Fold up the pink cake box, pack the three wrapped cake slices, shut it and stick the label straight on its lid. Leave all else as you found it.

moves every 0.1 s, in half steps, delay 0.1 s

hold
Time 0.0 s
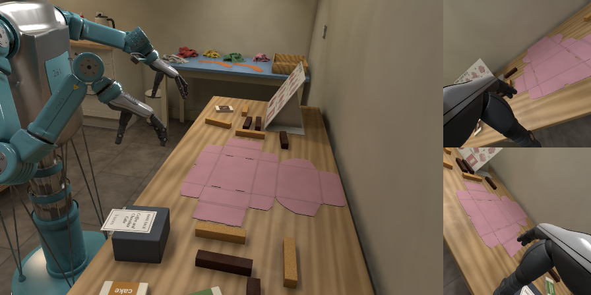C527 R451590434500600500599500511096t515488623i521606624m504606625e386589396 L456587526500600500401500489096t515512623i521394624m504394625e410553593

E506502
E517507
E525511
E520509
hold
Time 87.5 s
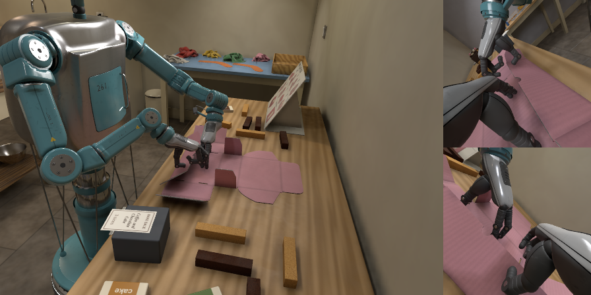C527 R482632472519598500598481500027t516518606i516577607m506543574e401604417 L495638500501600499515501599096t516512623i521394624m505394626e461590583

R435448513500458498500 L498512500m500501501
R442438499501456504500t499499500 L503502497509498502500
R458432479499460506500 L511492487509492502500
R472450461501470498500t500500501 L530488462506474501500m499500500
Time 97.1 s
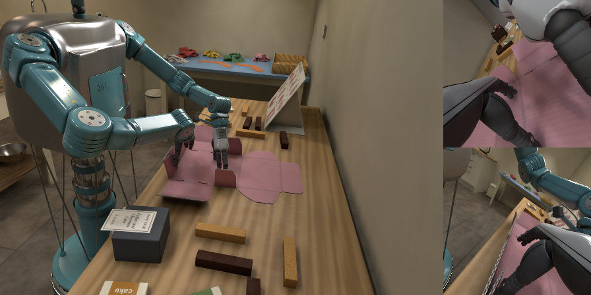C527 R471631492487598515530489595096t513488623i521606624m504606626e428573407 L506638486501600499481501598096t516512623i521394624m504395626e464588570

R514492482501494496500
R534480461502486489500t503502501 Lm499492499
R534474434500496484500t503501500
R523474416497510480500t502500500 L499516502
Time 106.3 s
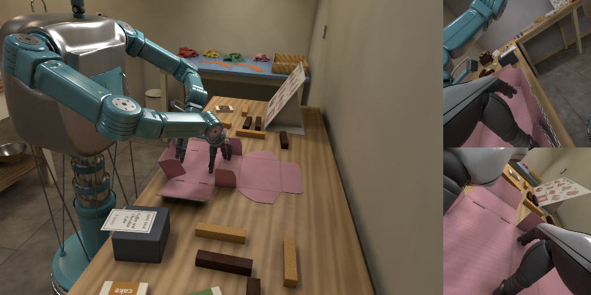C527 R506638491501600500548499588096t516488623i521606624m504607625e441572428 L470631495483598489500511599096t513510623i521394624m504393626e465579594

L550476537497508486500
Rm498504501 L549476560495498481500t502500500
L536480572497480480500t501503500
L517484572501462485500t499504500
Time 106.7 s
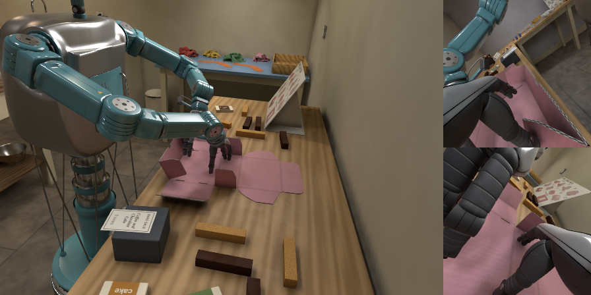C527 R506638491501600500548499588096t516488623i521606624m504607625e441572428 L480627505494599487503513599096t516507623i521394624m504393626e463575604

L497490556500448492500t499504500
L481498540501438496500
L462506523502434500500
L447510512500432500500
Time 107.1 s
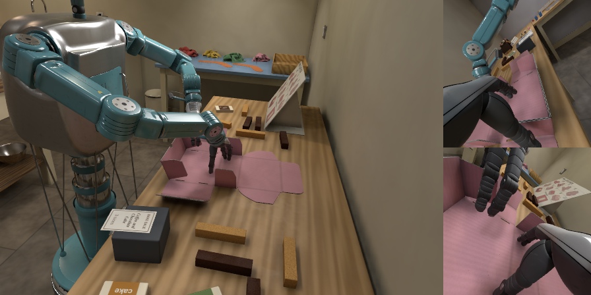C527 R506638491501600500548499588096t516488623i521606624m504606626e441572428 L478625516505599488465513593096t516512623i521394624m504393626e453577615

L453508491498438499500
L472506461498452499500
Rm499504499 L503500452500474500500
R500516498 L532494464502494500500
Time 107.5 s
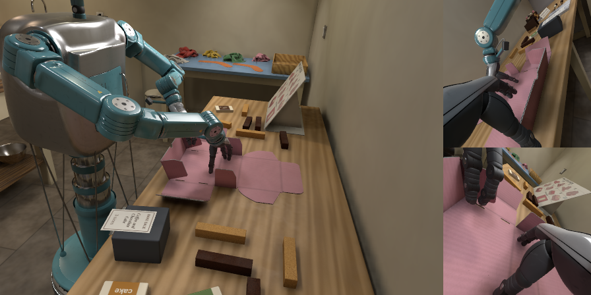C527 R506638491501600500548499588096t516488623i521606624m504607626e441572428 L469626511509599489432514572096t516512623i521394624m504393626e449591606

L548490478500506500500
L550488486500508500500
L537490491500506500500
Lt499500500
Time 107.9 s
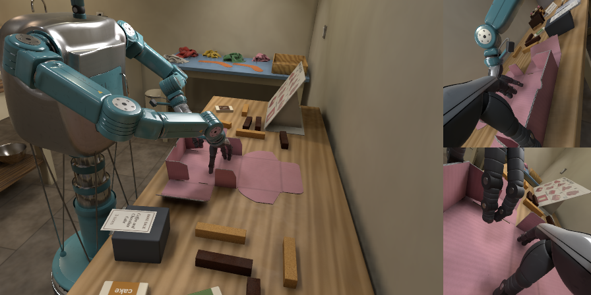C527 R506639490501600500548499588096t516488623i521606624m504607625e441572428 L478624507509599490434514574096t516512623i521394624m504393626e454588603

hold
Rm498503501 L502502501
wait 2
Rm499502501
L504502501
hold
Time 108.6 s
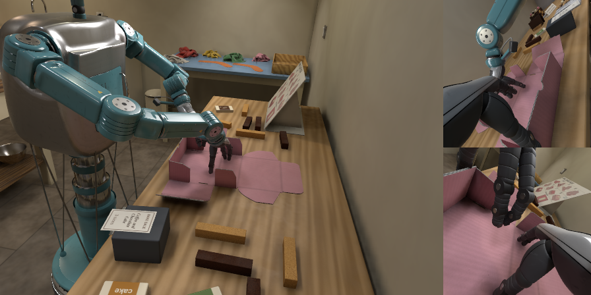C527 R506638491501600500548499588096t516488623i521606624m504607625e441572428 L479624507509599490434514574096t515512623i521394624m504393626e454588603

L504502499
hold
hold
R498502499t500509501i500497501m499498500 L489482507500510500500i500507501m500504500
R497484497t500514501i500491501m500491500 L478462513500518500500i500513501m500509500
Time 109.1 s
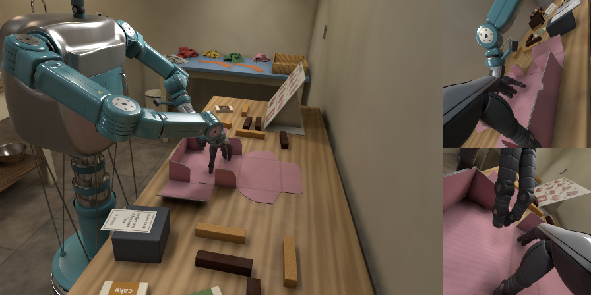C527 R506638491501600500548499588096t516488623i521606624m504607625e441572428 L479624507509599490435514575096t515512623i521395624m504393626e454587603

R490464482495494503500t499516501i500489501m501487500 L483456525500530500500i500515501m500512500
R477444462497488503500t499514500i500487500m501488500e493466454 L496460536500544500500i500512500m500511500
R465434440499482502500t500514500i500489500m500488500e482462432 L513466548500556502500i500512500m500511500
R458430426500476502500t500506500i500488500m500488500e469464423 L527470555500562502500i500511500m500512500
